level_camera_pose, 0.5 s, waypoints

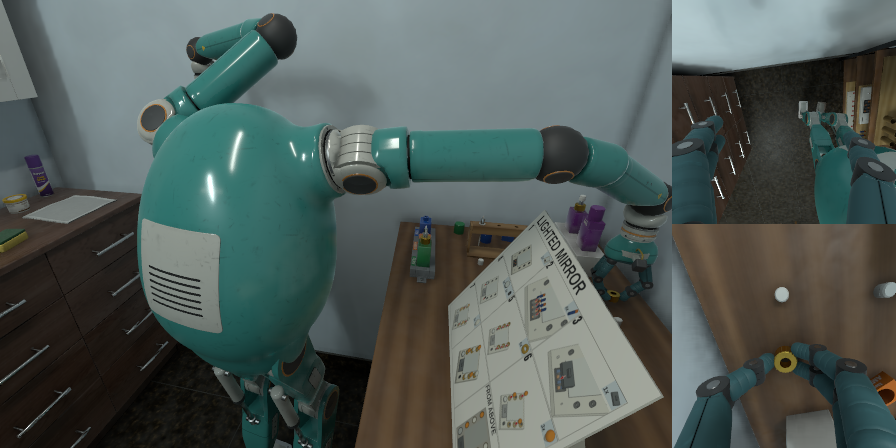R 624 524 664, 0 100 -1, -92 0 39, 16, tips 0 -18 145, 12 16 146, -12 16 146. L -375 239 1103, 0 100 0, 91 0 -42, 126, tips 0 75 145, 12 -74 147, -12 -74 147. Base. Camera 559, -1 45 90, 100 3 0
R656631416500600499408500539016t500500500i500500500m500500500 L406560526500600500591500458126t500500500i500500500m500500500 B500500500

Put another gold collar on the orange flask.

R636616429500600500400500494002t500512496i500491497m500491496
